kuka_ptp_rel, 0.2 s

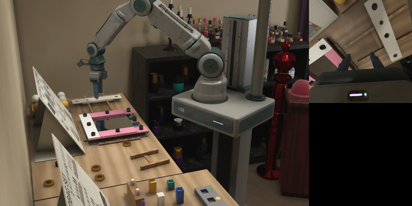R joints 56 45 -14 94 14 43 -22, 290 -507 98, 0 0 -100, -81 -58 0, 60. Torso joints 558. Base. Camera 1373 959 760, -66 -65 -37, -70 71 0

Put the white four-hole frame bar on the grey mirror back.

PTP_REL {A1 7.07, A2 2.07, A3 3.01, A4 -5.03, A5 -3.20, A6 2.38, A7 -13.88}
